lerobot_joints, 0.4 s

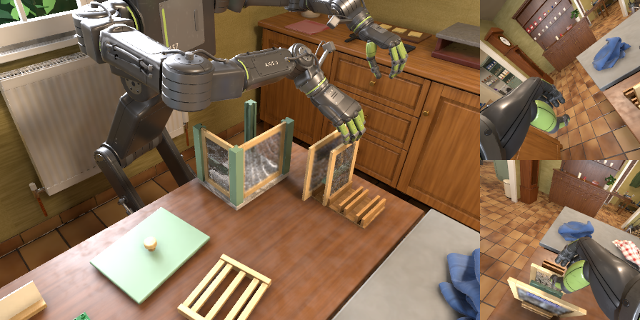R joints 86 14 -96 92 40 -69 108, 568 58 223, 16 32 -94, 97 -21 9, 25, tips 15 26 124, 21 66 126, 4 67 125, -12 67 122, -27 69 109. L joints 67 65 -62 108 49 -51 40, 579 284 293, 33 -6 -94, -93 16 -34, 24, tips 16 -27 124, 21 -66 125, 4 -66 125, -13 -67 122, -28 -69 109. Torso joints 453. Base. Camera 781 -734 720, -45 66 -60, 83 56 -1
{"right_j1.pos": 86.3, "right_j2.pos": 14.3, "right_j3.pos": -96.2, "right_j4.pos": 92.0, "right_j5.pos": 40.3, "right_j6.pos": -69.3, "right_j7.pos": 107.8, "right_grip.pos": 26, "right_thumb_x.pos": 15.2, "right_thumb_y.pos": 26.3, "right_thumb_z.pos": 124.3, "right_index_x.pos": 20.9, "right_index_y.pos": 66.0, "right_index_z.pos": 125.6, "right_middle_x.pos": 4.1, "right_middle_y.pos": 67.2, "right_middle_z.pos": 125.3, "right_ring_x.pos": -12.4, "right_ring_y.pos": 66.6, "right_ring_z.pos": 121.7, "right_little_x.pos": -27.3, "right_little_y.pos": 69.4, "right_little_z.pos": 109.4, "left_j1.pos": 66.6, "left_j2.pos": 64.6, "left_j3.pos": -62.2, "left_j4.pos": 108.1, "left_j5.pos": 49.3, "left_j6.pos": -51.4, "left_j7.pos": 40.1, "left_grip.pos": 25, "left_thumb_x.pos": 15.5, "left_thumb_y.pos": -26.8, "left_thumb_z.pos": 124.3, "left_index_x.pos": 21.0, "left_index_y.pos": -66.0, "left_index_z.pos": 125.3, "left_middle_x.pos": 3.7, "left_middle_y.pos": -65.8, "left_middle_z.pos": 125.2, "left_ring_x.pos": -12.9, "left_ring_y.pos": -66.9, "left_ring_z.pos": 121.7, "left_little_x.pos": -27.5, "left_little_y.pos": -68.6, "left_little_z.pos": 109.3, "t1.pos": 453.3, "forward.pos": 0.0, "left.pos": 0.0, "turn_left.pos": 0.0}

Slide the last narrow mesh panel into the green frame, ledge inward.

{"right_j1.pos": 85.1, "right_j2.pos": 14.3, "right_j3.pos": -96.7, "right_j4.pos": 91.6, "right_j5.pos": 39.0, "right_j6.pos": -68.6, "right_j7.pos": 108.2, "right_grip.pos": 25, "right_thumb_x.pos": 15.1, "right_thumb_y.pos": 27.5, "right_thumb_z.pos": 124.5, "right_index_x.pos": 20.9, "right_index_y.pos": 66.5, "right_index_z.pos": 124.7, "right_middle_x.pos": 4.1, "right_middle_y.pos": 66.1, "right_middle_z.pos": 125.5, "right_ring_x.pos": -12.4, "right_ring_y.pos": 66.4, "right_ring_z.pos": 121.8, "right_little_x.pos": -27.2, "right_little_y.pos": 69.1, "right_little_z.pos": 109.4, "left_j1.pos": 66.6, "left_j2.pos": 64.6, "left_j3.pos": -62.2, "left_j4.pos": 108.1, "left_j5.pos": 49.3, "left_j6.pos": -51.4, "left_j7.pos": 40.1, "left_grip.pos": 25, "left_thumb_x.pos": 15.3, "left_thumb_y.pos": -26.8, "left_thumb_z.pos": 124.0, "left_index_x.pos": 21.6, "left_index_y.pos": -65.9, "left_index_z.pos": 124.9, "left_middle_x.pos": 3.7, "left_middle_y.pos": -65.9, "left_middle_z.pos": 124.5, "left_ring_x.pos": -12.9, "left_ring_y.pos": -66.9, "left_ring_z.pos": 121.7, "left_little_x.pos": -27.5, "left_little_y.pos": -68.7, "left_little_z.pos": 109.3, "t1.pos": 453.3, "forward.pos": 0.1, "left.pos": -0.1, "turn_left.pos": 0.0}
